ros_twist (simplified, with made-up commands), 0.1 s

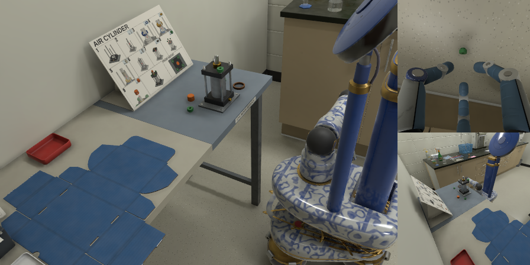R 49 -523 136, -1 1 -100, 98 -22 -1, 40, tips 0 -28 147, 24 14 146, -24 14 146. Base. Camera -215 1106 1580, 49 -62 -61, -82 -56 -10

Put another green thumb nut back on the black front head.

twist: {linear: {x: 0.000, y: 0.002, z: -0.121}, angular: {x: 0.00, y: 0.00, z: 0.00}}
gripper: {position: 0.040}
thumb: {thumb_x: 0.000, thumb_y: 0.000, thumb_z: 0.000}
index: {index_x: 0.000, index_y: 0.000, index_z: 0.000}
middle: {middle_x: 0.000, middle_y: 0.000, middle_z: 0.000}
cmd_vel: {linear: {x: 0.000, y: 0.000}, angular: {z: 0.00}}
